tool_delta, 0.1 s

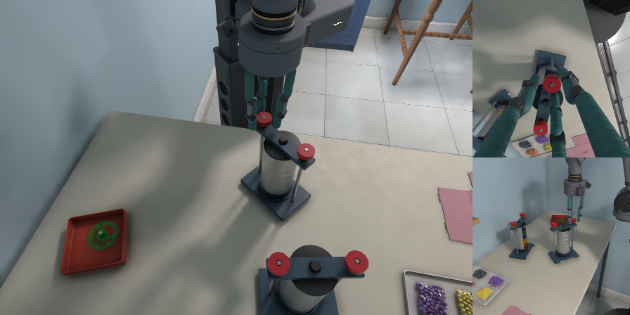R 46 434 413, -1 100 0, -11 0 99, 41. Base. Camera 657, -2 81 59, 100 2 0

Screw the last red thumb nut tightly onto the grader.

R500500500500500452500 B500500500
